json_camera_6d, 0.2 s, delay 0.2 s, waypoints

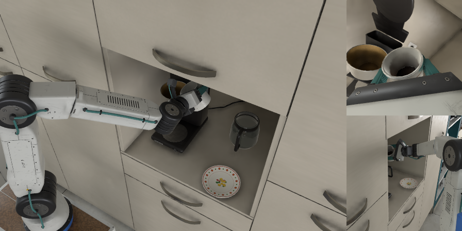R 78 -88 1259, 44 -43 79, 76 -28 -58, 75. Camera 1172, -1 -70 -71
{"arm": {"position": [0.078, -0.088, 1.259], "rotation": [-0.473, -0.857, -0.207, 0.763, -0.281, -0.582], "gripper": 0.075}}

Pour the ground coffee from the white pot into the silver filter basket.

{"arm": {"position": [0.086, -0.129, 1.294], "rotation": [-0.670, -0.743, 0.010, 0.542, -0.498, -0.676], "gripper": 0.065}}
